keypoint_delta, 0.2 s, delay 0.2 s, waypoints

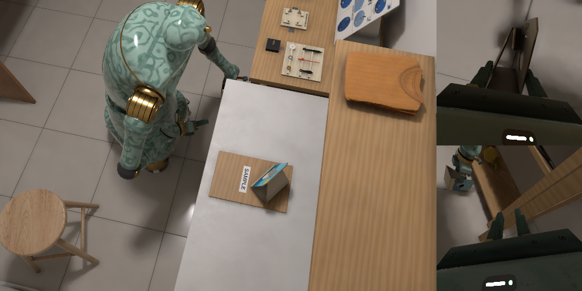R -39 1606 823, 82 35 46, 53 -77 -35, 24. L 110 1906 1206, 0 99 11, -20 11 -97, 66. Base. Camera 2029, 2 92 40, 100 -2 0

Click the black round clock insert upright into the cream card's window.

R500500499499500502499500502 L500500500500500505498500496 B500501500
